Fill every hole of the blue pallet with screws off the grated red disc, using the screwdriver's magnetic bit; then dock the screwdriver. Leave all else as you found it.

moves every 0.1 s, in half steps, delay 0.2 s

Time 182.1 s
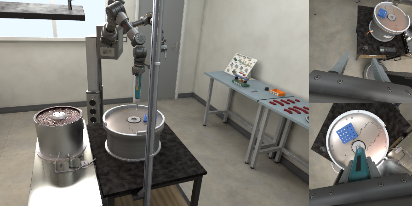C523 R484634626499600500470500405034e440520651 L525624800511577437402500483059e494542895

R573536518e564540508
R548532512e544530507
R522518507
R504504502
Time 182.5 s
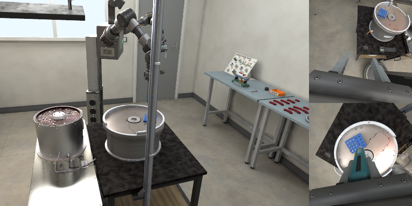C523 R502643631499600500470500405034e457529653 L525624800511577437402500483059e494542895

hold
hold
hold
hold
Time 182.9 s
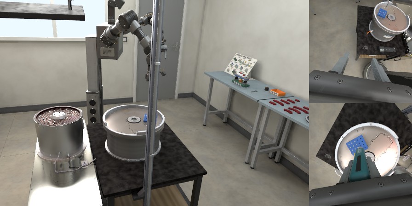C523 R504644631500600500470500405034e460531653 L525624800511577437402500483059e494542895

R498512500
R496528498
R494532498
R496526500
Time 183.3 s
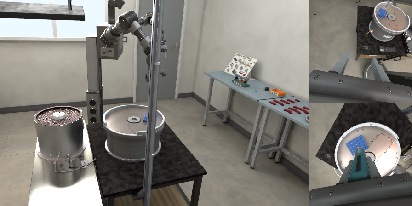C523 R504646631500600500470500405034e460532653 L525624800511577437402500483059e494542896

R500522502
R500518502
R500512502
R498510500
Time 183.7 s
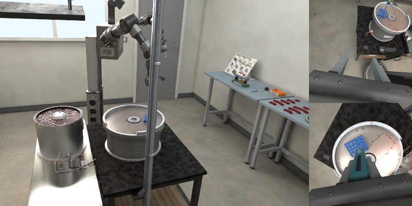C523 R504653631500600500470500405034e461537651 L525624799511577437402500483059e494542896

R500504496
R500500492
R500498488
R500496488
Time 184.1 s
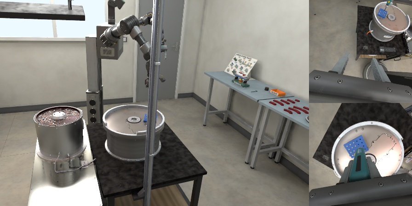C523 R504655630500600500470500405034e462539651 L525624800511577437402500483059e494542895

R502490488
R498480490
R490466492
R476452491
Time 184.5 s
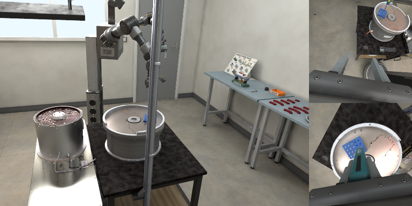C523 R504654627500600500470500405034e462539651 L525624800511577437402500483059e494542895

R451442484e454452500
R429438474e438448496
R415442469e428452494
R409452465e428462494
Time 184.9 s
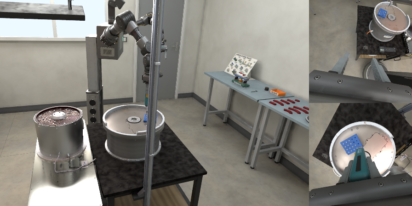C523 R496643624500600500470500405034e455532650 L525624800511577437402500483059e494542896

R403462463e428468494
R403468463e432472496
R403476461e436478496
R403484463e442484498
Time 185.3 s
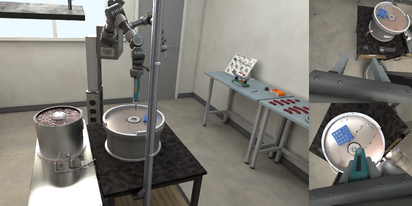C523 R477634616500600500470500405034e439523649 L525624800511577437402500483059e493542896

R401490463e446490498
R397494459e448494498
R399498459e452498496
R399498461e454502496
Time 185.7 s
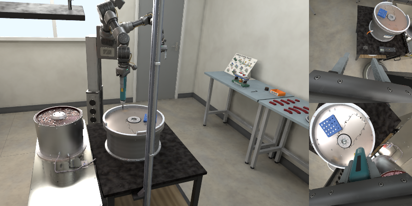C523 R455631608500600500470500405034e425519648 L525624800511577437402500483059e494542896

R401498461e458504497
R399498461e460506495
R401496463e462508495
R399496461e462512493
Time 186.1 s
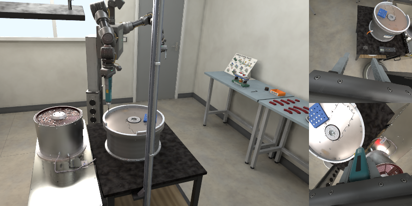C523 R434631598500600500470500405034e414520647 L525624800511577437402500483059e494542896

R399498461e464516491
R399498461
R399498461
R401498461
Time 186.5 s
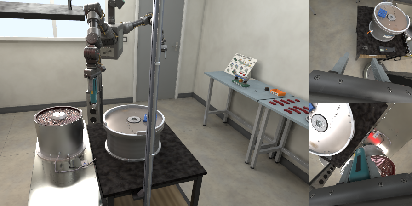C523 R412631590500600500470500405034e406522645 L525624800511577437402500483059e494542896

R401496463
R401496463
R399498461
R399498461
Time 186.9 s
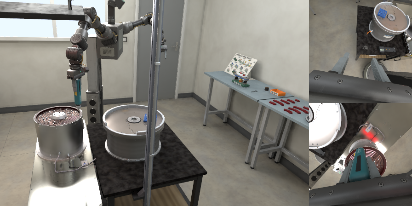C523 R390631581500600500470500405034e397528643 L525624800511577437402500483059e494542896

R399498461
R403500461
R423508471
R447514480
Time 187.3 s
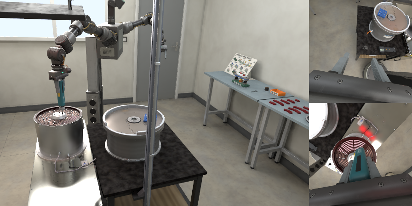C523 R368631572501600500470501405034e388540640 L525624800511577437401500483059e494542896

R474510491
hold
R500496502
hold
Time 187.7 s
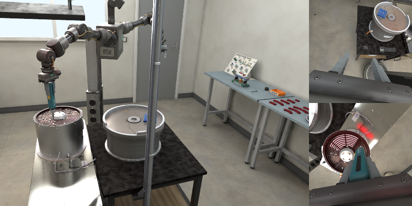C523 R358634568500600500470500405034e383552637 L524623799511577437402500483059e494542896

hold
hold
hold
hold
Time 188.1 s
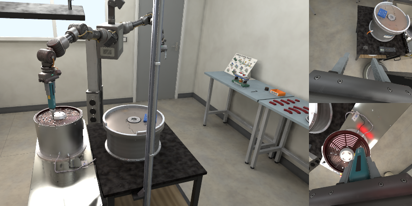C523 R358634568500600500470500405034e383552637 L525624800511577437402500483059e494542896

hold
R500496502
hold
hold
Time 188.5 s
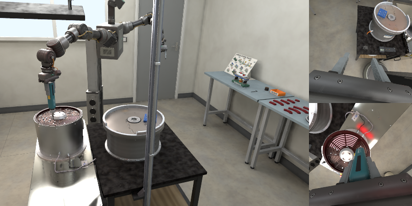C523 R358634568500600500470500405034e383552637 L525624799511577437402500483059e494542895

hold
R498514500
R498528500
R500530500
R500524500
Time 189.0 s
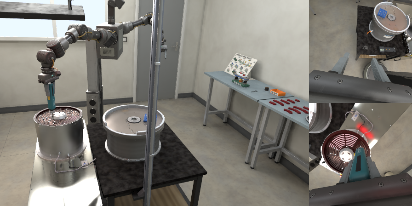C523 R358636568500600500470500405034e383554637 L525624800511577437402500483059e494542895

R500516502
R500508502
R500498502
R500488502
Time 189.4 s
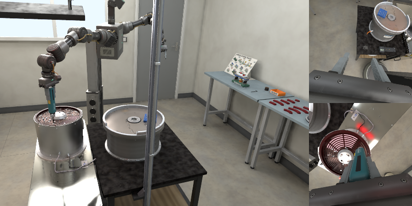C523 R358641568500600500470500405034e382557636 L525624799511577437402500483059e494542895

R500468502
R506452504
R533448515
R565454528
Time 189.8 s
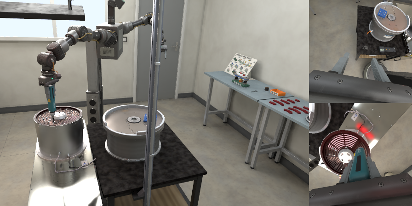C523 R358637568500600500470500405034e382556637 L525624799511577437402500483059e494542895

R589470539
R600488543e547428514
R601496541
R599498539
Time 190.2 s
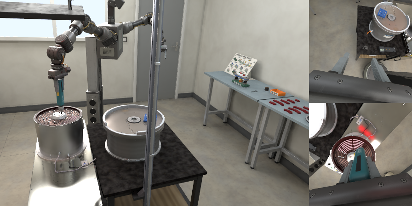C523 R373630574499600499470499405034e388539640 L525624800511577437402500483059e494542895

R599498539502500498500
R596498543
R596496543
R602496543
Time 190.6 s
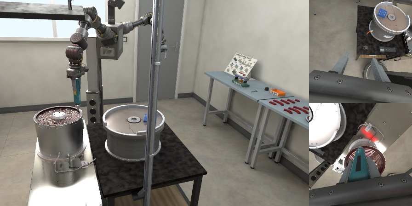C523 R394630583500600500470500405034e398528643 L525624799511577437402500483059e494542895

R602496543
R599498541e542480511
R597498539
R597498541
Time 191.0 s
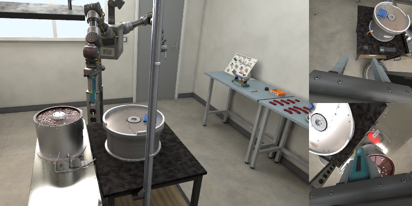C523 R416630592500600500470500405034e405521646 L525624800511577437402500483059e494542895

R597496541
R597496541
R597496541
R597498541e550498504
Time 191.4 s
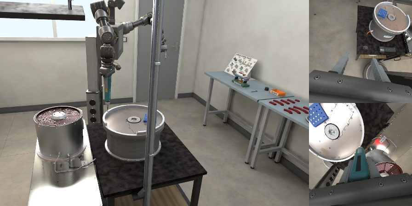C523 R437630601500600500470500405034e414518648 L525624800511577437402500483059e493542895

R599498541e554498504
R599498541e554502504
R600500543e554506506
R598500543e558510508
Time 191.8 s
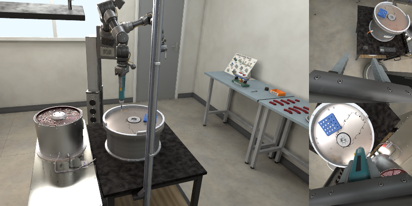C523 R459630610500600500470500405034e425518649 L525624800511577437402500483059e494542895

R597504541e562514508
R597512539e566518508
R597520539
R595528539
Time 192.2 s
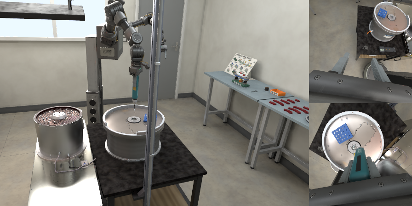C523 R480631618500600500470500405034e438520651 L525624800511577437402500483059e493542895

R593532539
R587534537
R567534528
R543532519
